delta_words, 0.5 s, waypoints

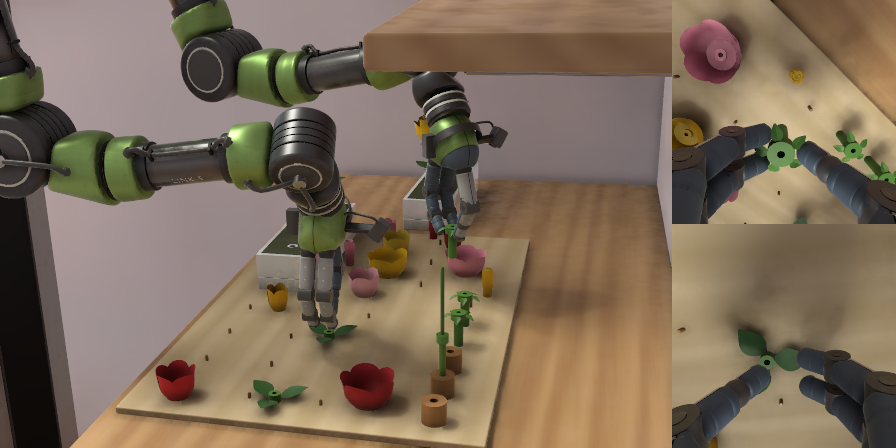R -30 491 1112, -1 100 -3, -26 -3 -97, 21, tips 0 -20 146, 12 18 146, -12 18 146. L 145 427 1240, 1 100 0, 36 -1 -93, 18, tips 0 18 145, 12 -17 147, -12 -18 147. Base. Camera 546, -1 32 95, 100 4 0

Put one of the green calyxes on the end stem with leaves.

R away 1 open 1t500500500i500500500m500501500 L left 117 up 90 away 161 tipleft 1 close 14t500496499i500502500m500502500 B500500500
